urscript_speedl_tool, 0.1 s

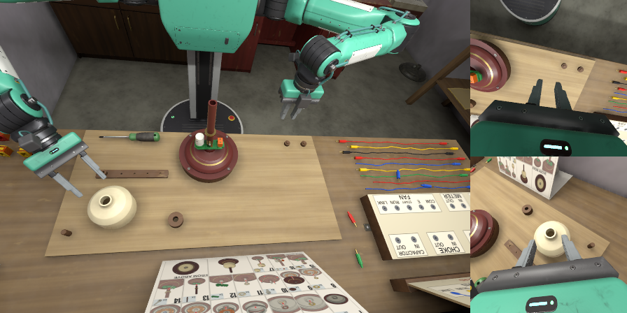R -288 550 210, 56 70 -44, -62 0 -79, 54. L 247 500 460, 0 100 -1, 100 0 10, 26. Base. Camera 694, 13 86 50, 99 -15 0

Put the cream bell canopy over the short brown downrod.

speedl(in_tool([-0.010, 0.015, 0.022, 0.02, -0.02, -0.01]), a=5) # right
rq_move(130) # right
speedl(in_tool([0.000, 0.000, 0.000, 0.00, 0.00, 0.00]), a=5) # left
rq_move(195) # left
set_base([0.000, 0.000, 0.00])
